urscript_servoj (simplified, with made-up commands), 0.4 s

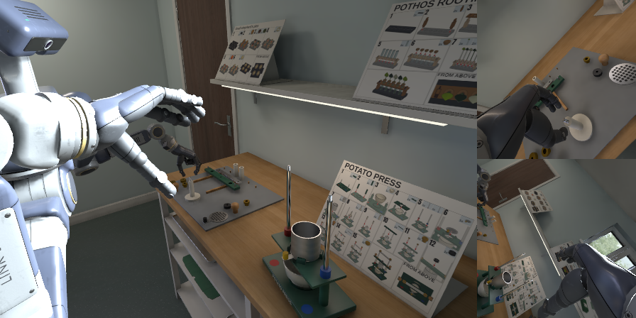R joints 81 70 -5 102 117 -102 -34, 321 -359 539, 67 23 -71, 36 73 58, 96, tips 15 -12 123, 21 106 124, 4 106 125, -13 107 122, -28 104 102. L joints 104 56 -81 96 64 -64 -12, 404 490 141, 1 0 -100, -100 -5 -1, 38, tips 15 -21 124, 23 -74 125, 6 -74 125, -10 -40 66, -22 -39 60. Torso joints 708. Base. Camera 300 -756 675, 24 90 -37, 96 -28 -6
right: servoj([1.4151, 1.2242, -0.0907, 1.7784, 2.0498, -1.7807, -0.5993])
right: rq_move(0)
right: set_thumb([0.015, -0.012, 0.123])
right: set_index([0.021, 0.106, 0.124])
right: set_middle([0.004, 0.106, 0.125])
right: set_ring([-0.013, 0.107, 0.122])
right: set_little([-0.028, 0.104, 0.102])
left: servoj([1.8209, 0.9804, -1.4111, 1.6810, 1.1256, -1.1249, -0.2165])
left: rq_move(154)
left: set_thumb([0.015, -0.021, 0.124])
left: set_index([0.023, -0.074, 0.125])
left: set_middle([0.006, -0.074, 0.125])
left: set_ring([-0.010, -0.040, 0.066])
left: set_little([-0.022, -0.039, 0.060])
set_torso([0.708])
set_base([0.000, 0.000, 0.0000])

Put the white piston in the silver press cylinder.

right: servoj([1.4151, 1.2262, -0.0905, 1.7771, 2.0502, -1.7804, -0.5986])
left: servoj([1.8403, 0.9167, -1.4770, 1.6398, 1.0667, -1.0520, -0.2478])
left: set_thumb([0.015, -0.020, 0.124])
left: set_ring([-0.010, -0.040, 0.067])
left: set_little([-0.021, -0.039, 0.060])
